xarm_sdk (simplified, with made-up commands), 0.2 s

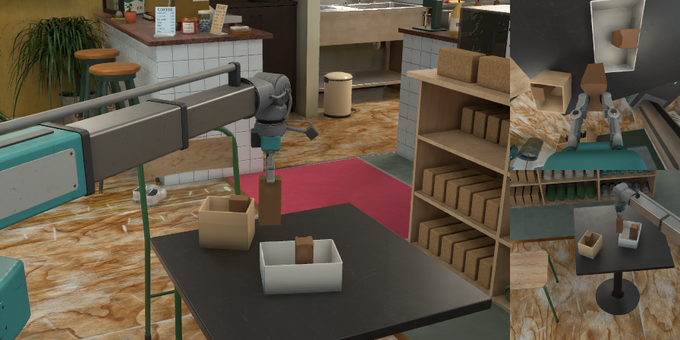R 216 872 232, 0 0 -100, 42 -91 0, 19. Camera 705 -384 712, -36 87 -33, 92 38 -1
arm.set_servo_cartesian([216.3, 871.6, 231.6, -179.7, 0.1, 25.1])
arm.set_gripper_position(231)

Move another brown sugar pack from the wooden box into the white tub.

arm.set_servo_cartesian([239.3, 857.0, 231.4, -179.8, 0.1, 26.6])
arm.set_gripper_position(223)
